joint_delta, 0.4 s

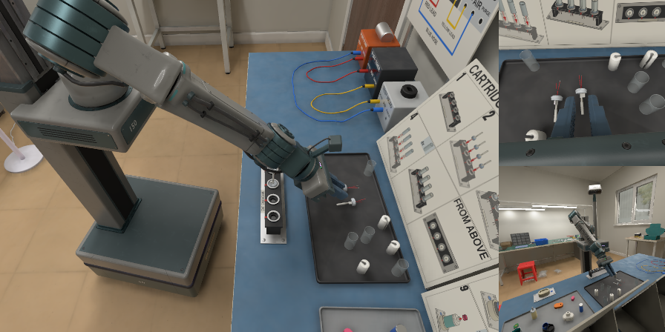R joints 49 64 42 99 18 -8 107, 703 -127 70, 68 19 -71, 27 -96 1, 16. Torso joints 533. Base. Camera 617 -579 652, -18 63 -76, 97 22 -4

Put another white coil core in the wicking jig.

R498507499496502499500500 B500500500
